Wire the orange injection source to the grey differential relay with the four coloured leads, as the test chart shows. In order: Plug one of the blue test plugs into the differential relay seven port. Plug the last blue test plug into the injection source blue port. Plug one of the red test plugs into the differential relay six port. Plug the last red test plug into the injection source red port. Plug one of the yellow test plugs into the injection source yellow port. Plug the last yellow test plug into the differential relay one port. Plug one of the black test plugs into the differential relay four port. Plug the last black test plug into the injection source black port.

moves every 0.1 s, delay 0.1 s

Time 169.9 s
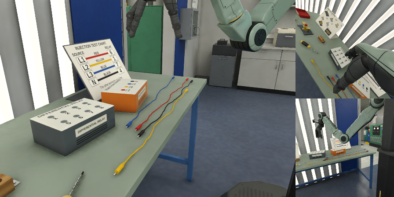C520 R506511421498600498400498501115t519487648i527625649m505626650r484626645e590516456

hold
Rm500498500
Ri497500500m500477498r500488501
Ri495500500m501448482r500451492
Ri493500499m502436455r502430465
Rm502455450r503442438
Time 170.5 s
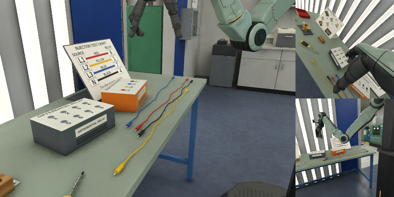C520 R506511421498600498400498501091t519487648i522623649m506571629r483574635e590516456

Rm502481465r503474446
Rm501496487
Rm500499493r500500492
Rm500500495
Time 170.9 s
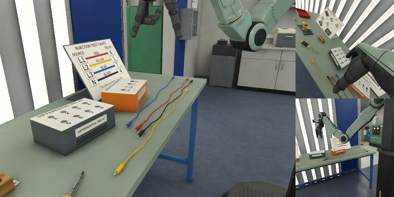C520 R506511421498600498400498501081t520487647i520621650m508553594r486548581e590516456

Rm500500496 B502500503
B508500511
B516500522
R498501500 B524501532
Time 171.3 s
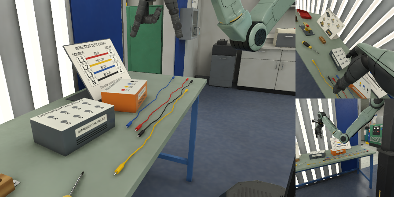C520 R506511417498600498400497498081t520487647i520621650m508553590r486548580e588516454

B530501542
R498501499 B536502548
B540502554
R501500499 B543502558
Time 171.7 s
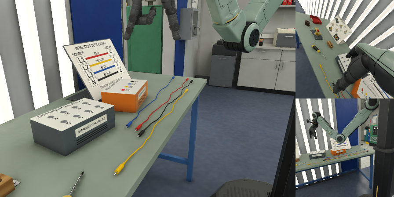C520 R503511398498600497401498483081t520487647i520621650m508553590r486548580e578516447

B545502560
B545503561
B543503559
B540502554
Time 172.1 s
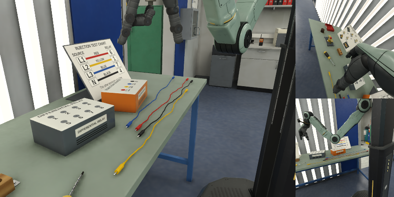C520 R503511373499600497406498465081t520487647i520621650m508553590r486548580e568516436

B536502548
B531502542
B525501532
B518501522
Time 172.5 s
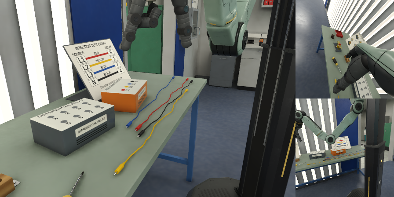C520 R505511356499600497412498453081t520487647i520621650m508553590r486548580e562516427

R500499501 B510500513
R500499502
hold
hold
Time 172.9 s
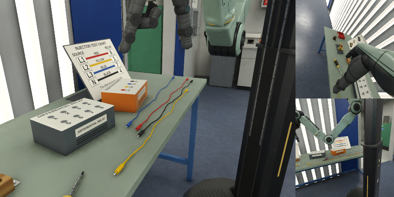C520 R506511354499600497413498451081t520487647i520621650m508553590r486548580e561516426

hold
hold
hold
hold
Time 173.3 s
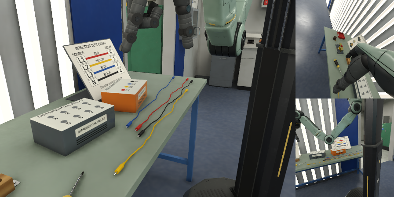C520 R506511354499600497413498451081t520487647i520621650m508553590r486548580e561516426

hold
R500489501t500503501i500498500
R498481505t500506501i500494500
R492488520499500500500t500509501i500492500
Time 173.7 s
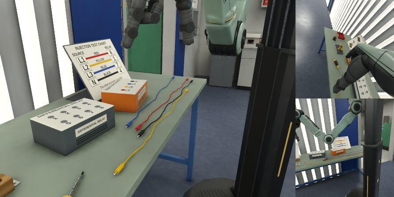C520 R506507355499600497413498451075t520490648i520616651m508553590r486548580e560515424

R487501536498500499500t500510500i500493499
R483512549497500498500t500510500i500493499
R482518555497500498500t500510500i500491500
R484522557498501498500t500511500i500490495
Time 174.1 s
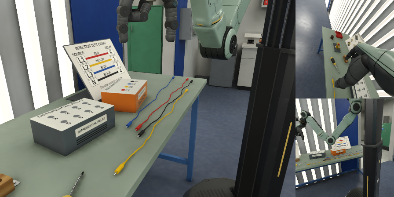C520 R499511374501600493413497451057t520503649i520606650m508553590r486548580e556523438

R487524557499501498500t500510497i500490490
R489524557499501498500t500510490i501491485
R490523559499502497500t501511483i502491485
R491522559500503497500t502509484i502491491
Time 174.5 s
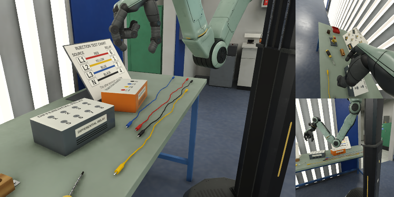C520 R493521400504599490412498453035t521518639i521591634m508553590r486548580e557533457

R492522559501503497500t502508490i502491497
R494522559501503497500t501508496i501490500
R496521559501504497500t500509499i501495500
R497520559501504497500i501495499
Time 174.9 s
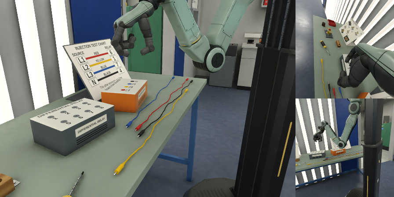C520 R490531427507599490410502457018t522529629i523580631m508553590r486548580e562540473

R498520560502504496500t500502500i500497500
R500520560502505496500t500501500
R501519560502506497500t500502499i500499500
R502518560502506497500t500504500
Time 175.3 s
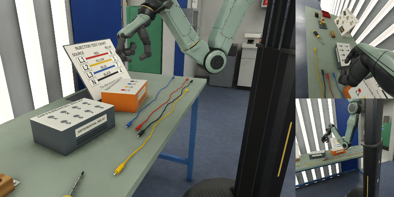C520 R490540454512599490407507464013t522532629i523577631m508553590r486548580e569543484

R504518560502505497500t500502499i500497499m500500499r500500499
R505517560502505497500i499500500m500500499
R506517560502506497500t500501499i500499499
R507517560503506497500t500501500i500501500m500500501
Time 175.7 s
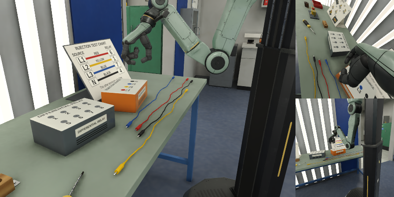C520 R492548481515598490405512472010t522535628i523576630m508553589r486548579e575545492

R508516560503506498500
R510514560503507498500
R511514560502507497500
R513514561502506497500
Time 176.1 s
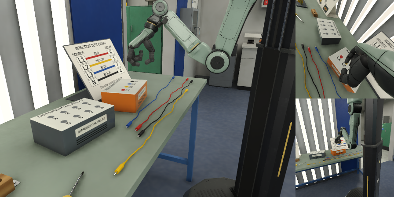C520 R496554507517598490403515482010t522536628i524577630m508552590r487548579e578546497

R514514561503506498500
R515513560503506498500
R516512560503506498500
R517511560503507499500
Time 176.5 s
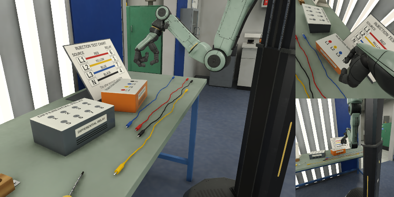C520 R503560535519598491402518492010t522536628i524577630m508552590r487548579e579545504

R517511560503507500500
R518512559503507500500
R520511559503507500500
R520510559503506501500
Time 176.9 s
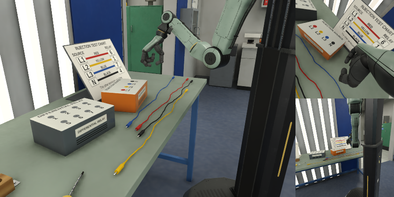C520 R511565561517598491402518503010t522536628i524577630m508552590r487548579e580544512

R521511559504506502500
R522511559504507502500
R523510558504507502500
R524510557505507503500
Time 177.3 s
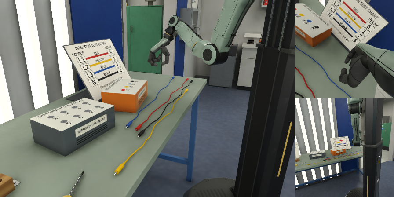C520 R521570587513599493402514513010t522536628i524577630m508552590r487548579e582541522

R525511557506507503500
R525512557506507504500
R525512556506508504500
R525514553506508504500
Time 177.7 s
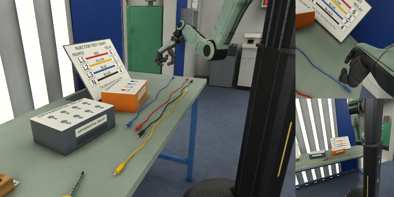C520 R532576612506600498403507525010t522536628i524577630m508552590r487548579e585538532

R524517549506507504500
R519521539505505503500
R513523528505504502500
R506522515
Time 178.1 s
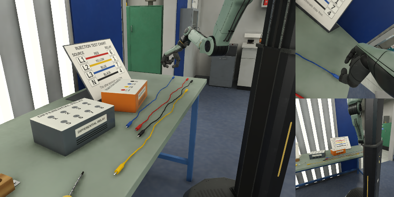C520 R541585630501600503406500533010t522536628i524577630m508552590r487548579e588534539

R500518504
R498511499
hold
hold
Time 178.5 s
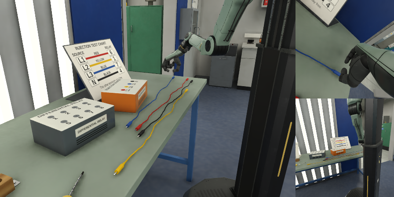C520 R541591631501600505406500534010t522536628i524577630m508552590r487548579e588534539

hold
hold
R500490500
R500481500
R500476500500501500500
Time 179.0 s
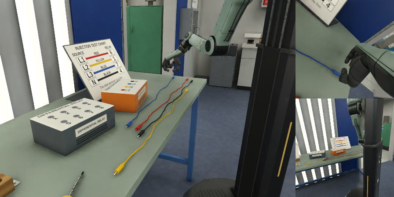C520 R541587631501600505406500534010t522536628i524577630m508552590r487548579e588534539

R499479500
R499499500
R500520500499501499500
R500525499
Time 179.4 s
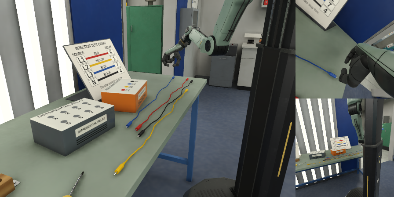C520 R541584631502600505406500535010t522536628i524577630m508552590r487548579e588534539

R500518500
R500509500
hold
hold
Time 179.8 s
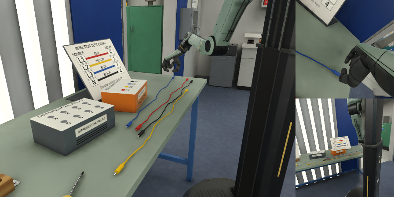C520 R541590631502600504406501535010t522536628i524577630m508552590r487548579e588534539

hold
hold
R503503496500499500500
R506506493500498500500
R507510491501497501500
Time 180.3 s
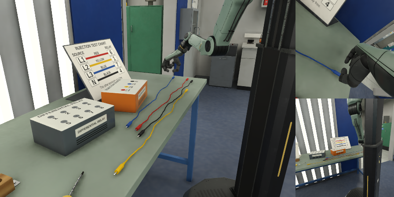C520 R542591630502600504406501534010t522536628i524577630m508552590r487548579e589535538

R507514490501497501500
R505516493
R502516498
R501514499
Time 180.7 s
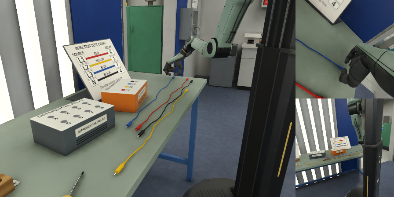C520 R544597627501600505405499531010t522536628i524577630m508552590r487548579e590537535

R500510500
hold
hold
hold
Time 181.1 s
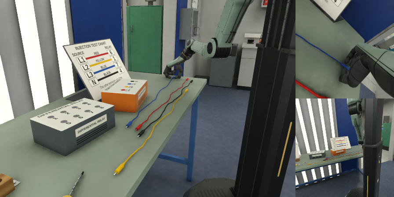C520 R544601627501600505405499532010t522536628i524577630m508552590r487548579e590537535

hold
R500502500
R500503500
hold
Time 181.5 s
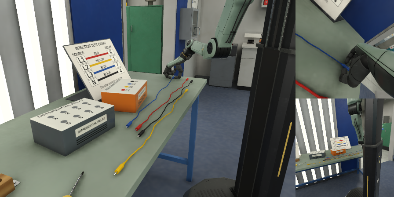C520 R544601627501600505405499532010t522536628i524577630m508552590r487548579e590537535

hold
R500502499t500503500i500497501
R500503499t500504500i500496501
Rt500504500i500496501
R501503499i500496501
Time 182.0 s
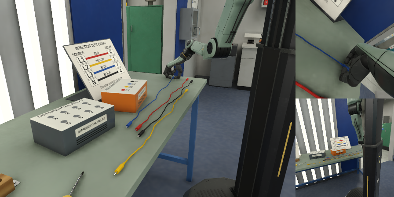C520 R544601627501600506405499532005t522539628i524573630m508552590r487548579e590537535

Rt500502500i500496501
Ri500496501
Rt500503500i500496501
Rt500502499i500498500m500500499
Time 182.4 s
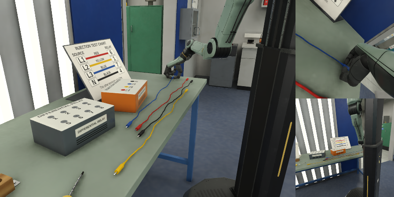C520 R544601627501600506405499532001t522541629i524569630m508552590r487548579e590537535

Rt501511494i502491495m500500497r500500497
Rt503518490i504484490m500499496r500500496
Rt503520489i504482489m500500496
Rt503520490i504481489m500500496r500500497
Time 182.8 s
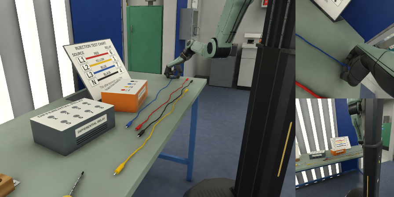C520 R544602627501600506405499532000t522544627i525568629m508552586r487548576e590537535

Rm500500496r500500497
R501501499i504480488m500500496r500500497
R501490500m500500496r500501497
R499477500m500500496r500501497
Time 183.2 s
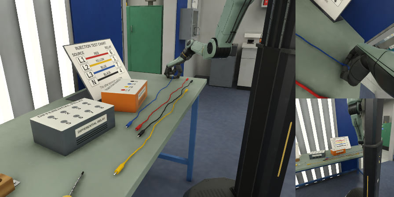C520 R544600627501600505405499532000t522544627i525568630m508552581r487549572e590537535

R492468493498499500500
R485466481495498501500m500501497r500501497
R475472469492496501500
R466479459489495501500
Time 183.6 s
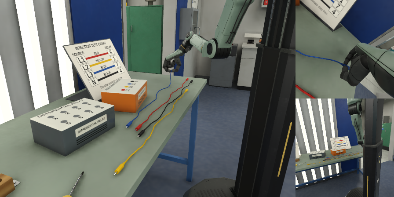C520 R538586619500600499404500528000t522544627i525568630m508553577r486550569e588538533

R461484453488495500500i504480486m500501499r500502499
R461487451487495500500
R461488449487494501500
R461489449488494501500
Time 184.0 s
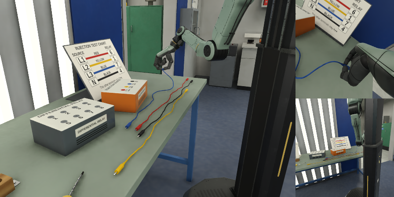C520 R521580597501598482402504520000t522544627i525568630m508554576r486552568e583539528

R462490449488495501500
R462490448488495501500
R463490448488495501500
R464490447489495501500
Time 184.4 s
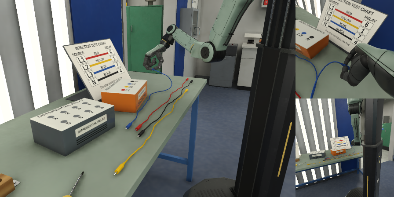C520 R505575573502594466401507512000t522544627i525568630m508554576r486552568e578540523

R464490447489496500500
R464490446489496500500
R465490446490496501500
R466490446490496501500
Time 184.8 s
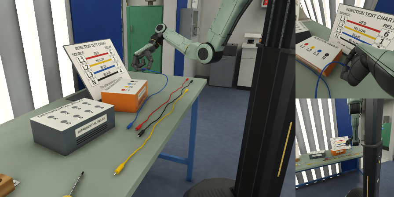C520 R490570548506588453400509504000t522544627i525568630m508554576r486552568e573541517

R467491445490497501500
R468492444491498501500
R469494443491498501500
R469495443491498501500
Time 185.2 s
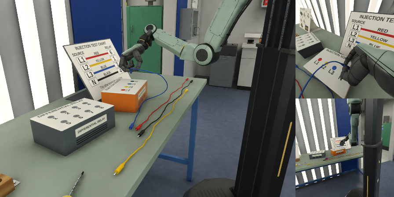C520 R476567523508581442400509498000t522544627i525568630m508554576r486552568e569541512

R470497443491499500500
R470497442491499500500
R471498441491500501500
R472498441492501501500
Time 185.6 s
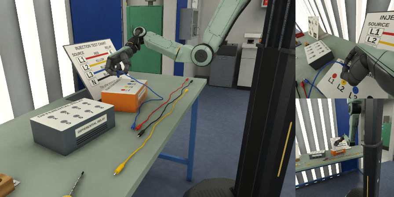C520 R463565497510573432401509495000t522544627i525568630m508554576r486552568e564540506

R473498441492501500500
R473498441492501501500t504518491
R474498440492502501500
R475498440493503501500
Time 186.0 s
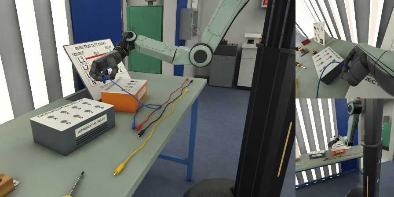C520 R452564470510564424401509494000t522544627i525568630m508554576r486552568e559539499

R476497440493503501500
R477497440493504501500
R478497441494504501500
R480497443494504502500
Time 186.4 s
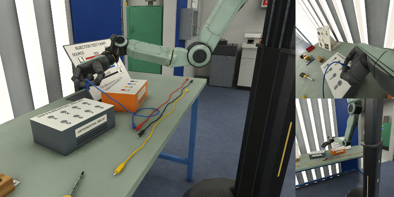C520 R442562443507557418400508497000t522544627i525568630m508554576r486552568e554538491

R483497450495505502500
R486497458496504501500
R490498469496503501500
R493498478497503501500
